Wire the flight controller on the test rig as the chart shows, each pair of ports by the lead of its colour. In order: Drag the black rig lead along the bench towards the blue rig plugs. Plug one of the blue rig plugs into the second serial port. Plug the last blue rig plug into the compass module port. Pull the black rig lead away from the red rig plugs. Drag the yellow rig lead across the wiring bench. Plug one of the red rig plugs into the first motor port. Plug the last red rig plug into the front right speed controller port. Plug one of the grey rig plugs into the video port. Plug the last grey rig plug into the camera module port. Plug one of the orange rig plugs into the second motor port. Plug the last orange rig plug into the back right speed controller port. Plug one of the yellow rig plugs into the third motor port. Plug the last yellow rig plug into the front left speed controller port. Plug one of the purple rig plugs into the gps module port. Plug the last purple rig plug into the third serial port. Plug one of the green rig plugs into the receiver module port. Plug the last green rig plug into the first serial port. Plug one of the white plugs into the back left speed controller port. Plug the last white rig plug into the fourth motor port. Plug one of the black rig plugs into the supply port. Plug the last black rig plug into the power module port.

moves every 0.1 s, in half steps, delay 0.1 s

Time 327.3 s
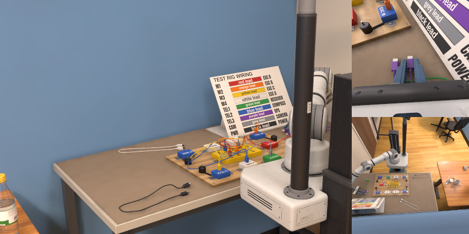C517 R623683786423562482478501598014e638609717

R474398484478490474500
R459396477474488463500
R445402467473488457500
R428418456475486451500
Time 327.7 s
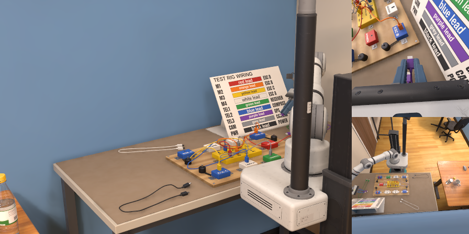C517 R616662782439572467474521594014e631593716

R415438448480484448500
R408458444485484445500
R406472442491482442500
R404484442499482443500
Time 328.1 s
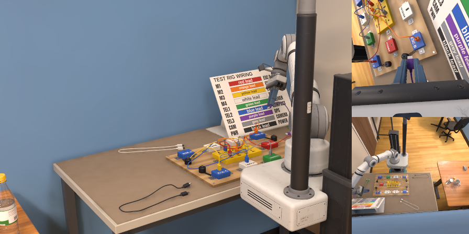C517 R599650772473583452477543587014e612574712

R402490442507480444500
R404494442513478447500
R404496442518478450500
R404500442525476456500
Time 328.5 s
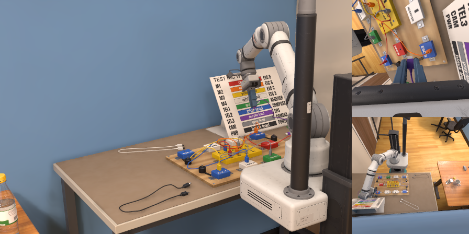C517 R578649760514589456482546587014e590561703

R404500442529474460500
R402502442532474465500
R402504444535474471500
R400510441538472480500
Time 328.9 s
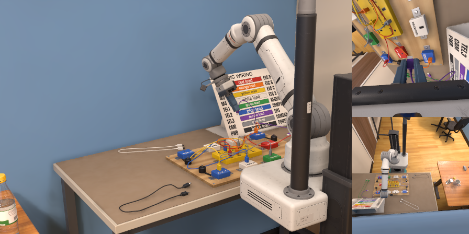C517 R558649748546587480477533592014e572552689

R402518440537470486500
R406534442534470491500
R413552449531472495500
R435568463527476498500
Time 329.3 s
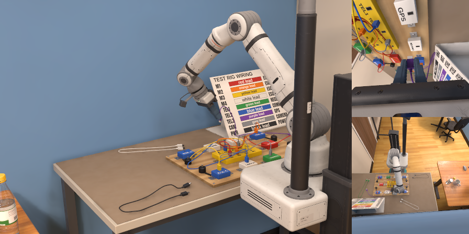C517 R538654736555583513460512591014e558548675

R459578475520480501500
R480576489512486502500
R490562496506492501500
R496536499
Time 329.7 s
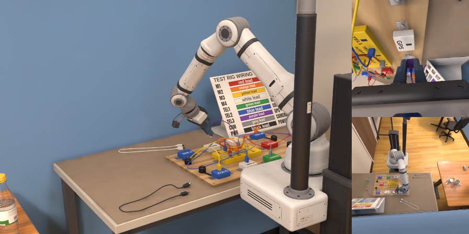C517 R530670731553580530449501586014e548553671

hold
hold
hold
R497504495502498498500
